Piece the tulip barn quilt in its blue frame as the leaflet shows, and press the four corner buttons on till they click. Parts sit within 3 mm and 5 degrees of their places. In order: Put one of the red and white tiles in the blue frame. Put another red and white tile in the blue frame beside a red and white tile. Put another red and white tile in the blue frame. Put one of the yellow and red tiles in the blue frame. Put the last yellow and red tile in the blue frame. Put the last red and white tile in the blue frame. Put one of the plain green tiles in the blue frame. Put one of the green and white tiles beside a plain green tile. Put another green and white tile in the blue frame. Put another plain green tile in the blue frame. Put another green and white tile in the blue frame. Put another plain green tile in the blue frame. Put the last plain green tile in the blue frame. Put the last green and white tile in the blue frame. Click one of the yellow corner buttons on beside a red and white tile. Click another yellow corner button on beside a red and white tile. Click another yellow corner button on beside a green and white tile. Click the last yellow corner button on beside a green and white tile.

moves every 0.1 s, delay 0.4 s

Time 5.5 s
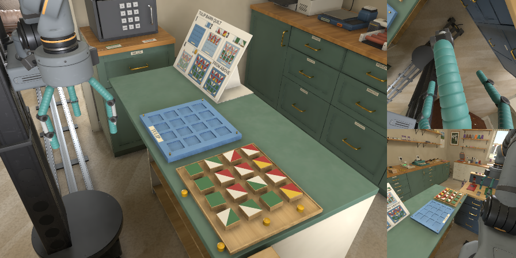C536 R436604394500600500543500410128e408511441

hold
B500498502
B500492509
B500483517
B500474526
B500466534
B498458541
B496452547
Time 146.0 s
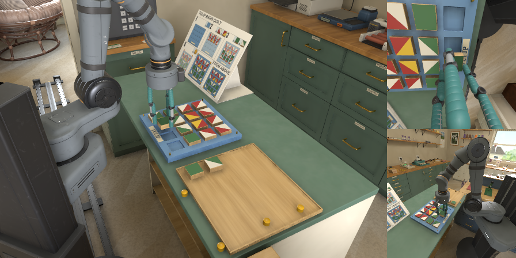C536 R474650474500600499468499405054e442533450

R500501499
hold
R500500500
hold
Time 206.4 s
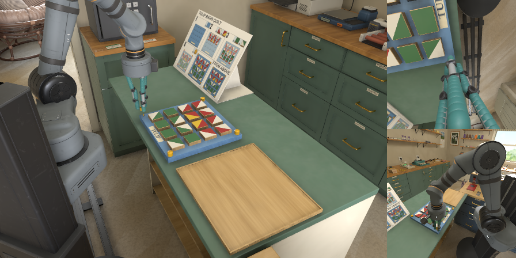C536 R452650496500600500449500414017e420538467

R500506500
R500505500
R500503500
R500502500
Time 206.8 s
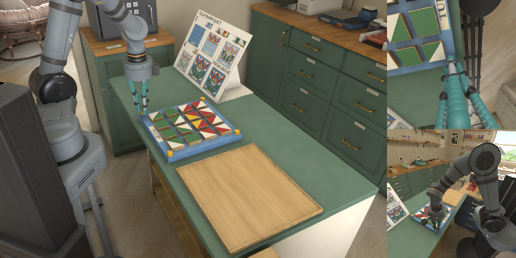C536 R453654495500600499449500414017e422539468

hold
hold
hold
R500503500
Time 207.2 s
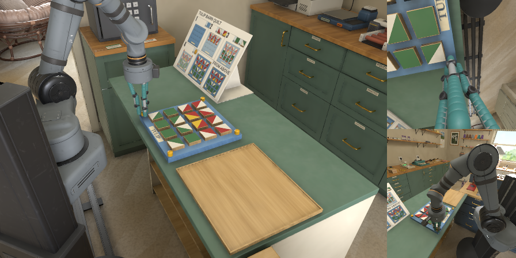C536 R453656495500600500449500414017e423539469

R500505500
R500506500
R500507500
hold
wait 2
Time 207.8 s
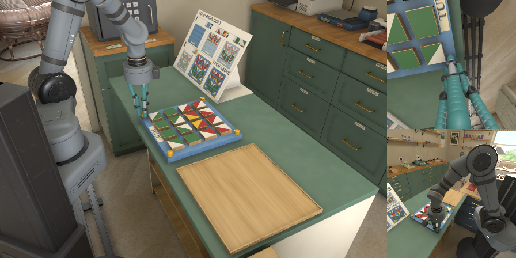C536 R453657495500600499449500414017e423540470

R500502500500500500500
R500499500
R500498500
hold
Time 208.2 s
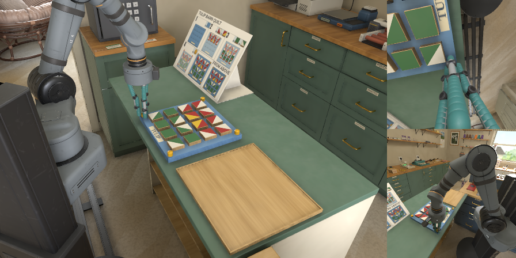C536 R453658495500600500449500414017e424540470

hold
R500498500500500500515
R500497500
R500489500
R500481500
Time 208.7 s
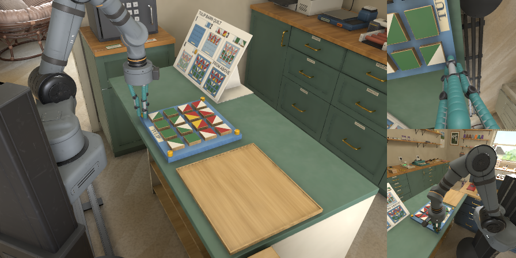C536 R453658495500600500449500414017e423540470

R502482496
R505486490500500500540
R509481482500500501540
R513472474500500501540
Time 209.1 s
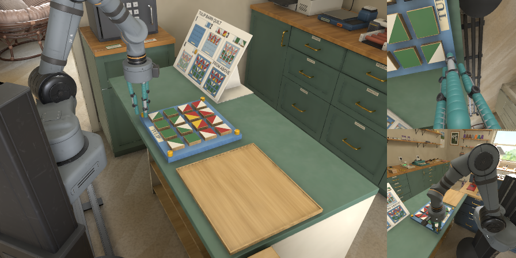C536 R453654495500600500449500414032e422539469

R515466468500500500540
R516463466499500500540
R516465467499500501540
R515469471
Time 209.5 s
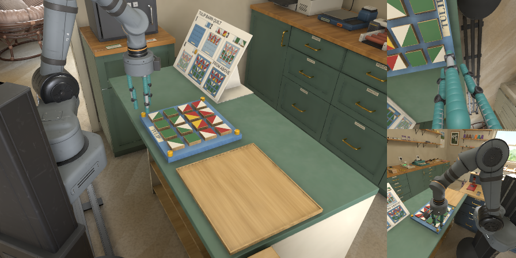C536 R456645490500600500449500414047e419536463

R511477479
R506486487
R503494493
hold
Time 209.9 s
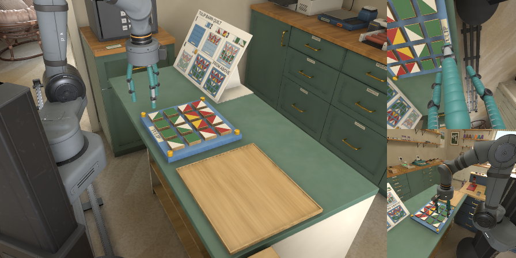C536 R462630475500600501449501414082e414533453

hold
hold
hold
hold
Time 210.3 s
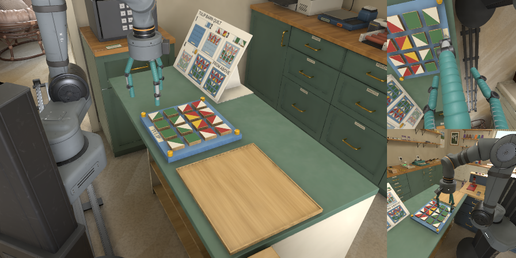C536 R465624470500600500449500414100e413532451

hold
hold
hold
hold
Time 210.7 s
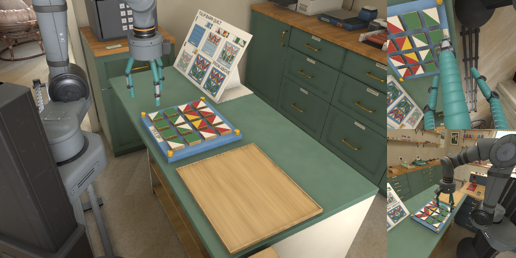C536 R465624470500600500449500414100e413532451

hold
hold
hold
hold
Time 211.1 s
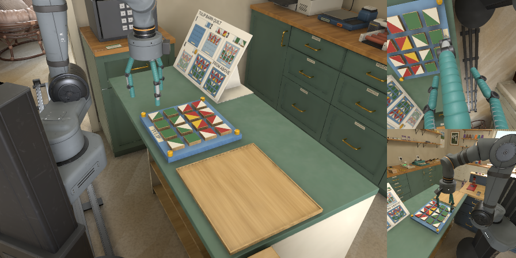C536 R465625470500600500449500414100e413532451

done
